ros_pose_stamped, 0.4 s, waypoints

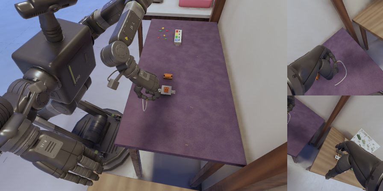R 332 -379 1055, 0 0 -100, 100 0 0, 96, tips 15 -12 123, 21 106 124, 4 106 125, -13 107 122, -28 104 102. L 441 -89 978, 0 1 -100, -100 -10 0, 0, tips 18 -38 106, 19 -53 108, 7 -45 63, -10 -43 56, -22 -42 51. Base. Camera 540 -454 1480, -19 59 -78, 96 26 -3
right_pose: {position: {x: 0.3318, y: -0.3795, z: 1.0547}, orientation: {x: -0.707, y: -0.707, z: 0.000, w: 0.001}}
right_gripper: {position: 0.0960}
right_thumb: {thumb_x: 0.0149, thumb_y: -0.0120, thumb_z: 0.1231}
right_index: {index_x: 0.0211, index_y: 0.1056, index_z: 0.1242}
right_middle: {middle_x: 0.0039, middle_y: 0.1063, middle_z: 0.1253}
right_ring: {ring_x: -0.0125, ring_y: 0.1067, ring_z: 0.1216}
right_little: {little_x: -0.0282, little_y: 0.1044, little_z: 0.1022}
left_pose: {position: {x: 0.4407, y: -0.0890, z: 0.9780}, orientation: {x: -0.740, y: 0.672, z: 0.003, w: 0.002}}
left_gripper: {position: 0.0000}
left_thumb: {thumb_x: 0.0176, thumb_y: -0.0379, thumb_z: 0.1063}
left_index: {index_x: 0.0189, index_y: -0.0525, index_z: 0.1081}
left_middle: {middle_x: 0.0066, middle_y: -0.0447, middle_z: 0.0625}
left_ring: {ring_x: -0.0102, ring_y: -0.0425, ring_z: 0.0558}
left_little: {little_x: -0.0219, little_y: -0.0417, little_z: 0.0512}
base: {forward: 0.0000, left: 0.0000, turn_left: 0.000}

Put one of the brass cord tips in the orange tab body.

right_pose: {position: {x: 0.3322, y: -0.3789, z: 1.0548}, orientation: {x: -0.707, y: -0.708, z: 0.000, w: 0.001}}
left_pose: {position: {x: 0.4998, y: -0.0500, z: 0.9117}, orientation: {x: -0.740, y: 0.672, z: 0.029, w: 0.027}}
left_gripper: {position: 0.0001}
left_thumb: {thumb_x: 0.0177, thumb_y: -0.0438, thumb_z: 0.1032}
left_index: {index_x: 0.0200, index_y: -0.0458, index_z: 0.1038}
left_middle: {middle_x: 0.0066, middle_y: -0.0447, middle_z: 0.0624}
left_ring: {ring_x: -0.0107, ring_y: -0.0421, ring_z: 0.0563}
left_little: {little_x: -0.0212, little_y: -0.0408, little_z: 0.0518}
base: {forward: -0.0001, left: 0.0001, turn_left: 0.000}
